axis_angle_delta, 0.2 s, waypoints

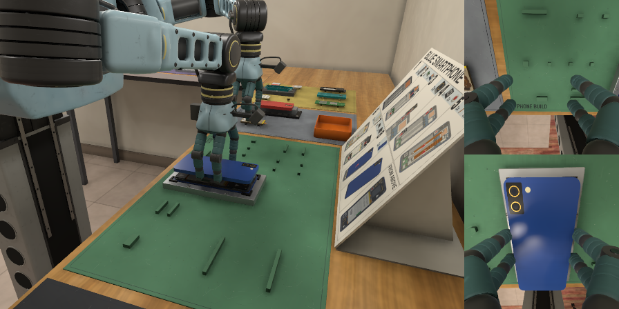R 403 6 46, 0 -1 -100, 0 -100 1, 71, tips 19 -43 131, 19 44 131, -19 44 131, -19 -43 131. L 400 221 99, 0 0 -100, 1 -100 0, 70, tips 19 43 129, 19 -43 129, -19 -43 129, -19 43 129. Base. Camera 619 -554 349, -28 86 -42, 95 32 2

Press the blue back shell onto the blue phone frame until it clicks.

right position: 0.0 0.0 -0.5; rotation: 0.97 0.25 0.09 0.2; gripper: 5.6; thumb: 0.0 0.9 0.0; index: 0.0 -1.4 0.0; middle: 0.0 -1.5 0.0; ring: 0.0 1.4 0.0
left position: 0.0 0.0 0.0; rotation: -0.86 0.49 0.10 0.1; gripper: 7.0; thumb: 0.0 0.0 0.0; index: 0.0 0.0 0.0; middle: 0.0 0.0 0.0; ring: 0.0 0.0 0.0
base: 0.0 0.0 0.0
